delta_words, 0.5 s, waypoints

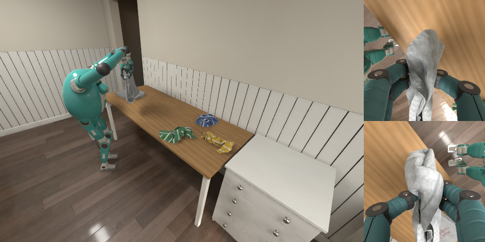R -521 452 1493, 3 100 0, -99 3 -14, 5, tips 0 -12 144, 12 11 145, -12 10 145. L -545 450 1682, 3 100 -1, 99 -3 13, 3, tips 0 8 143, 12 -12 146, -12 -11 146. Base. Camera 1666, 2 52 85, 100 -5 0

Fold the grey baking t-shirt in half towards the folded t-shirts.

R right 13 down 14 near 6 tipaway 1 cw 14 tipright 4 close 5t500517491i500488494m500488495 L right 58 down 13 near 5 tipaway 1 cw 13 tipright 4 close 3t500485491i500514494m500515494 B500500500
